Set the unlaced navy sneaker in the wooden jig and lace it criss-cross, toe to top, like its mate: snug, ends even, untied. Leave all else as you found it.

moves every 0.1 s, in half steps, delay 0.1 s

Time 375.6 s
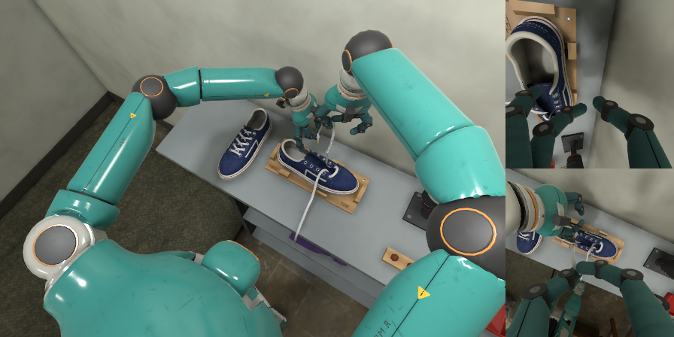C564 R536648343496599511599505489015t500483646i512492634m488537646e551580264 L528692370535593505550477584037t500513646i512428647m488489647e438620347

hold
hold
hold
hold
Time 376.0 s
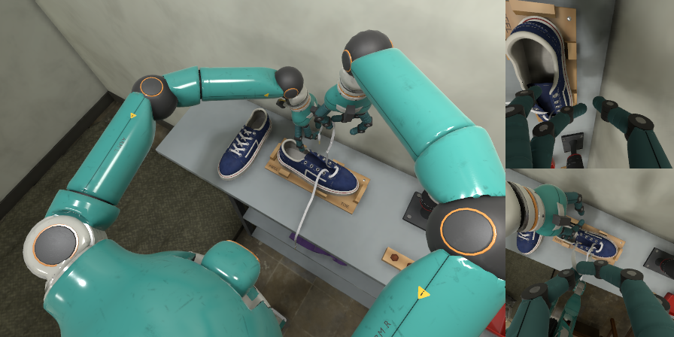C564 R536648343496599511599505489015t500483646i512492634m488537646e551580264 L528692370535593505550477584037t500513646i512428647m488489647e438620347

hold
hold
hold
hold
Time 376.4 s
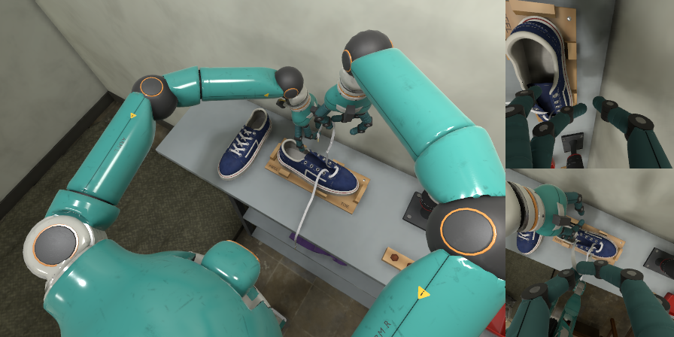C564 R536648343496599511599505489015t500483646i512492634m488537646e551580264 L528692370535593505550477584037t500513646i512428647m488489647e438620347

hold
hold
hold
hold
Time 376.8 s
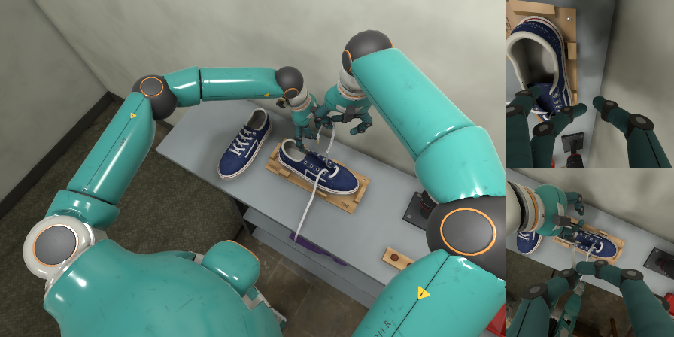C564 R536648343496599511599505489015t500483646i512492634m488537646e551580264 L528692370535593505550477584037t500513646i512428647m488489647e438620347

hold
hold
hold
hold
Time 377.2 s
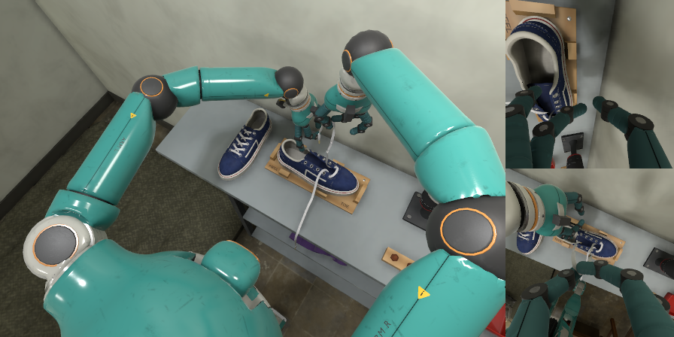C564 R536648343496599511599505489015t500483646i512492634m488537646e551580264 L528692370535593505550477584037t500513646i512428647m488489647e438620347

hold
hold
hold
R506502498
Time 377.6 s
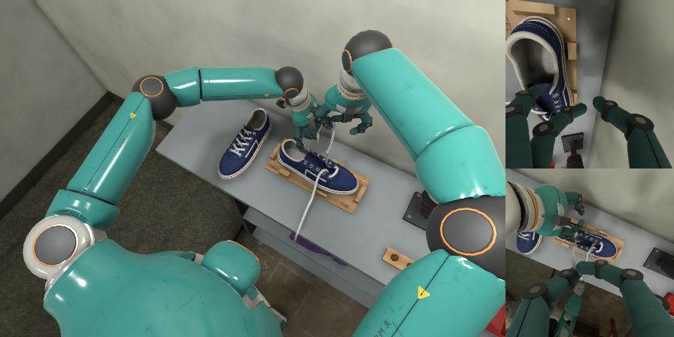C564 R536648343496599511599505489015t500483646i512492634m488537646e551580264 L528692370535593505550477584037t500513646i512428647m488489647e438620347

R514504496
R523506492503496501500
R532506487506494501500
R539510482506494501500
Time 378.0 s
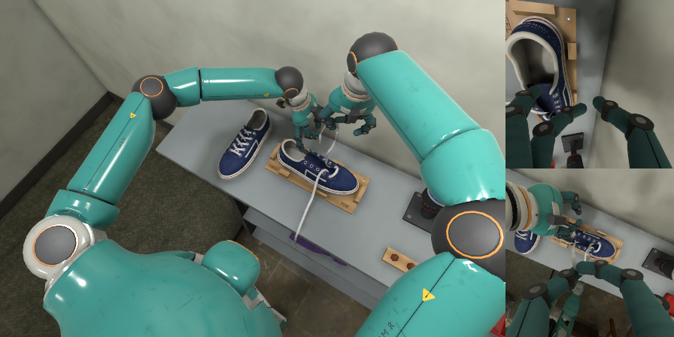C564 R540649342496599513599505491015t500483646i512492634m488537646e555581261 L528692370535593505550477584037t500513646i512428647m488489647e438620347

R539516480506494501500
R535524477504494502500
R527530476504496502500e526502474
R513536475503496501500
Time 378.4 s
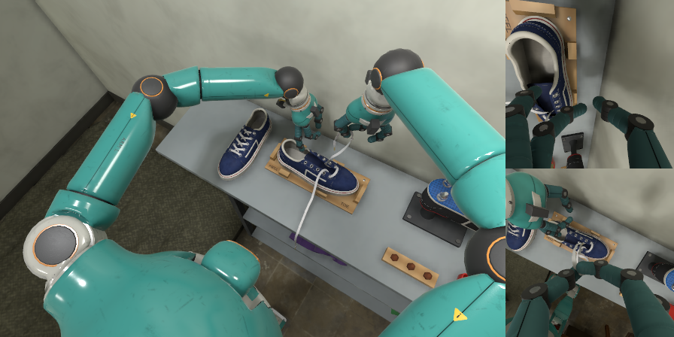C564 R548653337494598516600507495015t500483646i512492634m488537646e562582255 L528692370535593505550477584037t500513646i512428647m488489647e438620347

R499536477 L500500500
R487542480
R479542482
R478538488
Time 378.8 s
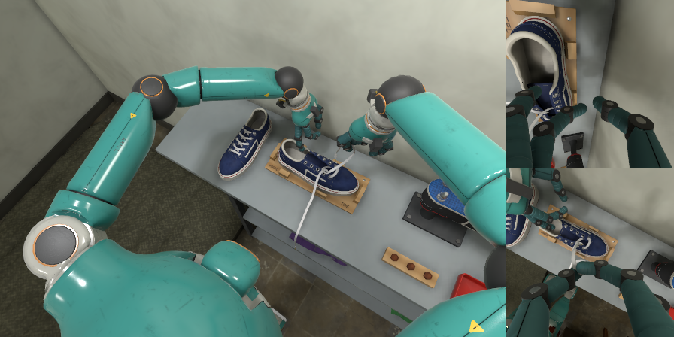C564 R547662333494598517600507497015t500483646i512492634m488537646e565583253 L528692370535593505550477584037t500513646i512428647m488489647e438620347

R479532492
R482528495
R488524496
R493518497
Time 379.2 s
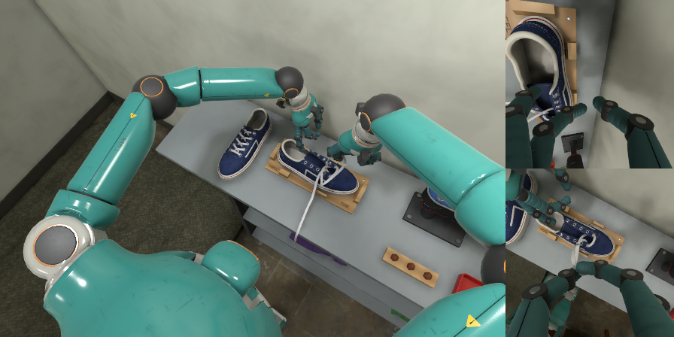C564 R543668331494598517600507497015t500483646i512492634m488537646e564585254 L528692370535593505550477584037t500513646i512428647m488489647e438620347

R497512499
R498508501
hold
R500502500
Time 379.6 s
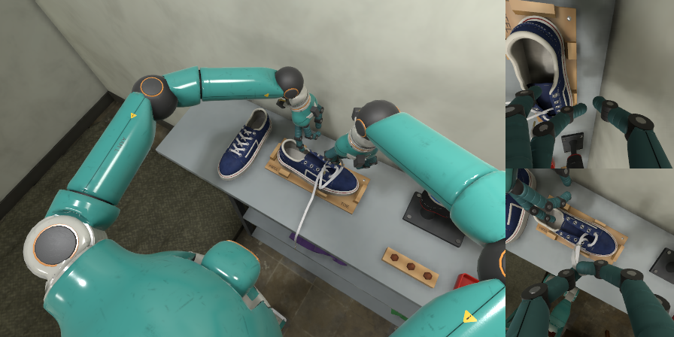C564 R542671331494598517600507497015t500483646i512492634m488537646e564585255 L528692370535593505550477584037t500513646i512428647m488489647e438620347

hold
hold
hold
hold
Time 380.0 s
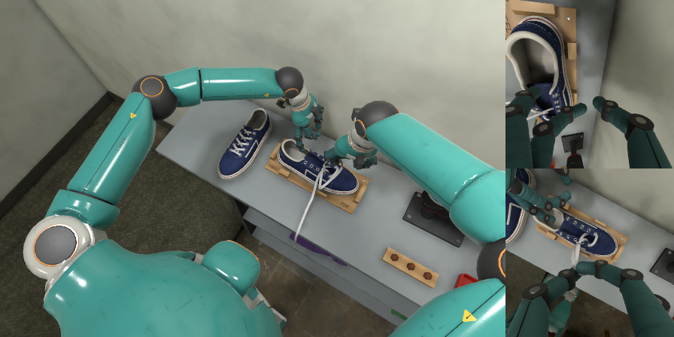C564 R542671331494598517600507497015t500483646i512492634m488537646e564586255 L528692370535593505550477584037t500513646i512428647m488489647e438620347

hold
hold
hold
hold
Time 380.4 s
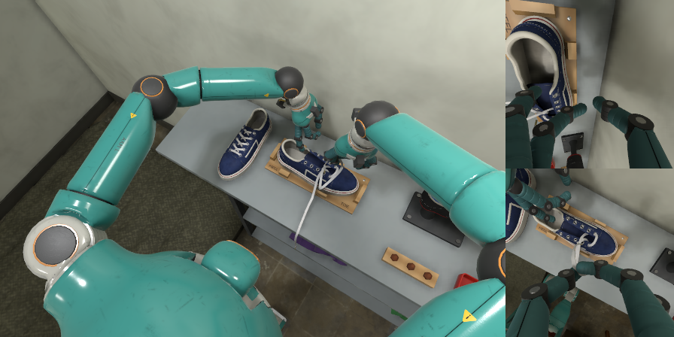C564 R542671331494598517600507497015t500483646i512492634m488537646e564586255 L528692370535593505550477584037t500513646i512428647m488489647e438620347

hold
R504492502
R509484506
R517472508499498498500
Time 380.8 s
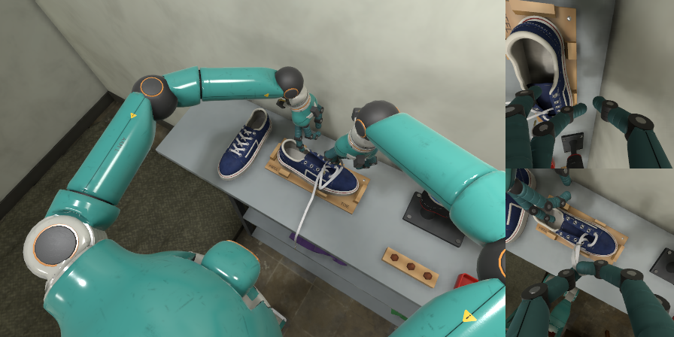C564 R543670331494598517600507497015t500483646i512492634m488537646e565585255 L528692370535593505550477584037t500513646i512428647m488489647e438620347

R525464510e497490495
R540458510e499490491
R552458507
R564464500499498498500
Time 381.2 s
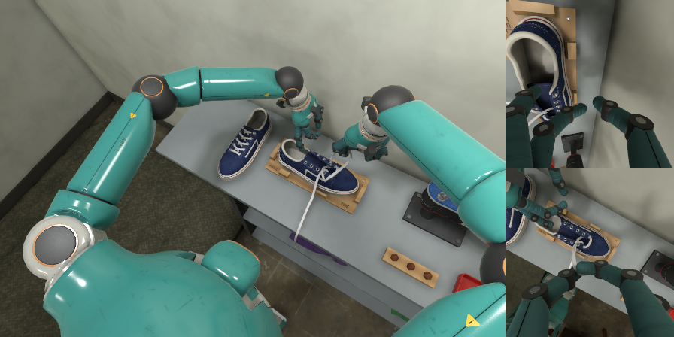C564 R549662333494598517600506498015t500483646i512492634m488537646e565584253 L528692370536593505550477584037t500513646i512428647m488489647e438620347

R569470494
R573478489500500500500
R576488485
R576500478
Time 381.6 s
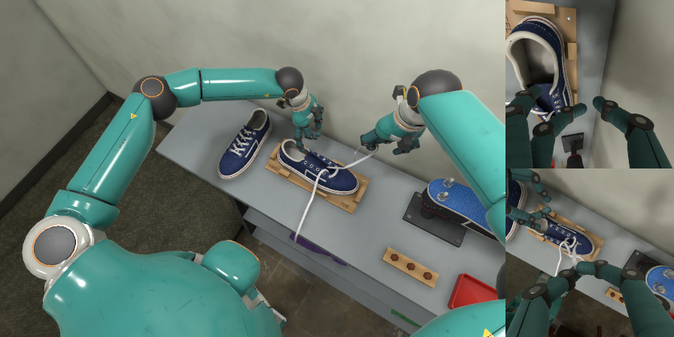C564 R565656331494599516600506498015t500483646i512492634m488537646e569586248 L528692370535593505550477584037t500513646i512428647m488489647e438620347

R574510474e521510477
R569520470
R564524471
R547524477
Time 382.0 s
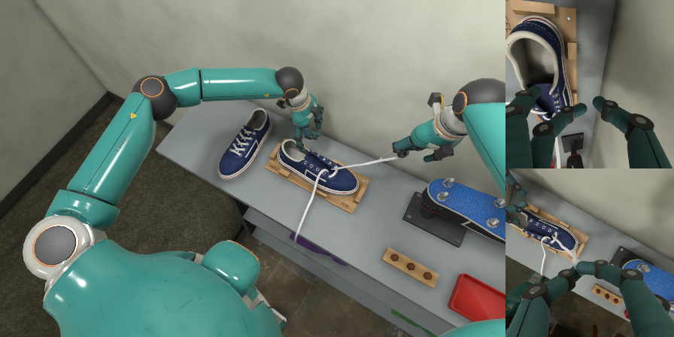C564 R580659325494599516600506498015t500483646i512492634m488537646e575589243 L528692370535593505550477584037t500513646i512428647m488489647e438620347

R523522488
R496518500499500498500
R471514511
R446512523
